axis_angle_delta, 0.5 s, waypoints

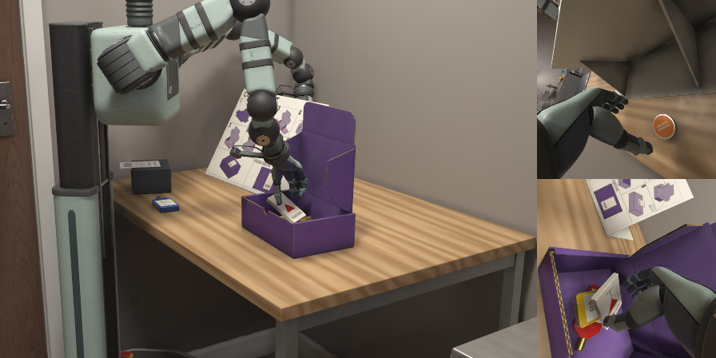R 421 -112 850, 9 -4 -100, 47 88 1, 57, tips 13 3 104, 18 73 106, 3 72 106, -11 65 101. L 446 485 892, 9 3 -100, 4 100 4, 74, tips 12 4 104, 18 -83 105, 3 -82 105, -10 -83 102. Base. Camera 471 -1714 1307, -6 97 -25, 100 6 1

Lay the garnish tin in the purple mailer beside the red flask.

right position: -0.5 -5.4 5.4; rotation: -0.08 -0.12 0.99 11.4; gripper: 7.2; thumb: 0.0 -0.6 0.0; index: 0.0 0.8 0.0; middle: 0.1 0.9 -0.1; ring: 0.0 1.5 0.1
left position: 0.1 0.1 0.0; gripper: 7.4; thumb: 0.0 0.0 0.0; index: 0.0 0.0 0.0; middle: 0.0 0.0 0.0; ring: 0.0 0.0 0.0
base: 0.0 0.1 0.0
